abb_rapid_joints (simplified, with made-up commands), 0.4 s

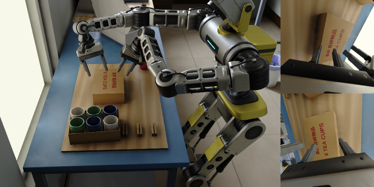R joints 88 24 -85 43 -75 99 -64, 558 -196 125, -24 26 -93, 96 -5 -26, 73. L joints 72 -17 -76 77 -140 98 166, 440 -177 123, 48 -6 -87, 87 -11 49, 35. Torso joints 369. Base. Camera 603 946 860, -17 -78 -61, -98 20 1
T_ROB_R: MoveAbsJ [87.9,24.2,-85.0,43.3,-74.9,99.5,-64.1], v10, fine, tool0;
T_ROB_R: g_MoveTo 73.1;
T_ROB_L: MoveAbsJ [72.4,-17.0,-76.2,77.0,-140.4,98.4,166.2], v10, fine, tool0;
T_ROB_L: g_MoveTo 34.9;
Set_torso [369.0];
Set_base [0.0,0.0,0.0];

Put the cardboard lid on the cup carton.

T_ROB_R: MoveAbsJ [83.9,25.5,-85.5,45.8,-75.9,95.3,-64.3], v150, fine, tool0;
T_ROB_L: MoveAbsJ [68.9,-16.5,-79.7,74.8,-142.8,93.7,166.5], v150, fine, tool0;
Set_base [0.0,-0.1,0.0];
